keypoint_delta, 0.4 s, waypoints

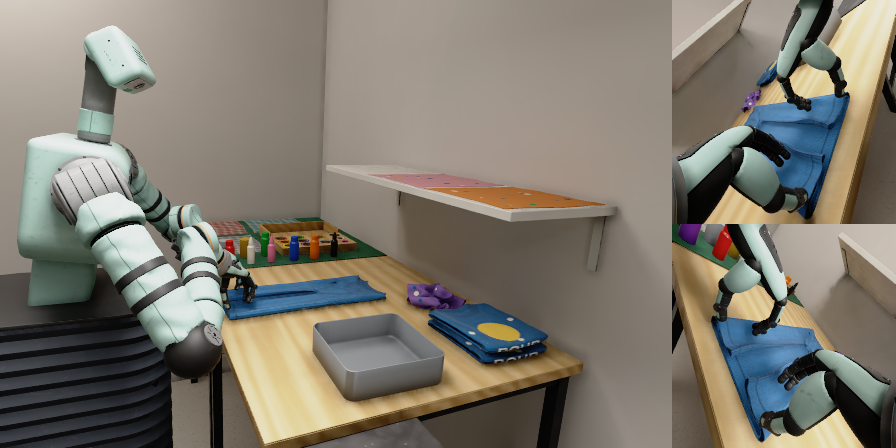R -221 424 1008, 4 100 6, 66 -7 75, 39, tips 12 13 104, 17 65 105, 3 66 105. L -269 424 1111, 7 100 0, -100 7 4, 40, tips 13 -13 104, 17 -65 105, 3 -65 105. Base. Camera 1242, 1 22 98, 100 -4 0

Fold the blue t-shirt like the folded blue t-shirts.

R495525499499500496505499502t500499500i500500500m500500500 L497525498495500500504500500t500500500i500500500m500500500 B500500500
